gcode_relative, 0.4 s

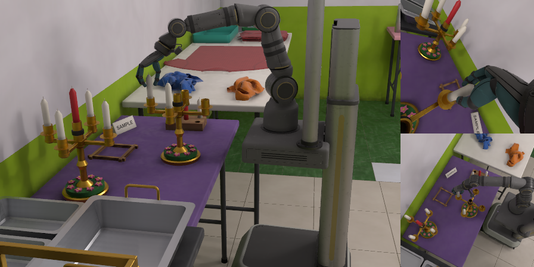R 500 205 1002, 2 0 -100, 89 46 2, 24, tips 12 21 104, 20 57 105, 5 58 105. Camera -139 1783 1460, 26 -89 -36, -96 -27 -4

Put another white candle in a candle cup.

G91 G1 X6.9 Y-11.2 Z27.2 A-0.1 B0.0 C-2.5 S32.8
M100 (thumb) 0.9 -3.6 0.0
M100 (index) 0.0 4.6 0.0
M100 (middle) 0.0 3.5 0.1
